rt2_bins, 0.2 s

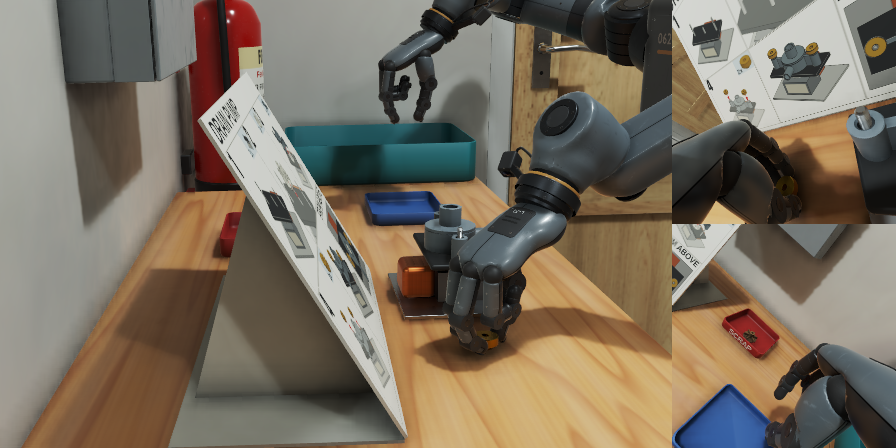R 508 -189 171, -1 0 -100, 100 0 -1, 14, tips 17 26 124, 25 67 125, 6 44 75, -13 40 66. L 575 354 17, 1 0 -100, -91 -40 -1, 19, tips 17 -29 123, 25 -64 125, 6 -65 124, -13 -40 66. Camera 858 1059 341, -18 -95 -27, -98 19 -2

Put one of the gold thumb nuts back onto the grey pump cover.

0 128 128 128 128 128 128 219 128 128 128 128 128 128 128 128 128 128 128 128 128 128 144 128 128 133 247 129 121 125 127 131 127 128 131 127 128 128 128
